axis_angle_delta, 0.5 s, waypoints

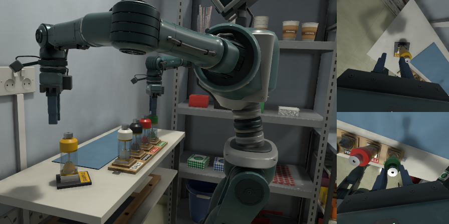R 380 -136 157, -1 0 -100, 52 -85 -1, 36. L 468 387 212, 0 0 -100, 51 -86 0, 36. Base. Camera -21 978 369, 28 -94 -18, -96 -29 5

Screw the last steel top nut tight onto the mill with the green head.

right position: 0.0 0.0 -0.1; rotation: 0.04 -0.04 1.00 1.9; gripper: 0.0
left position: 0.0 0.0 0.0
base: 0.0 0.0 0.0
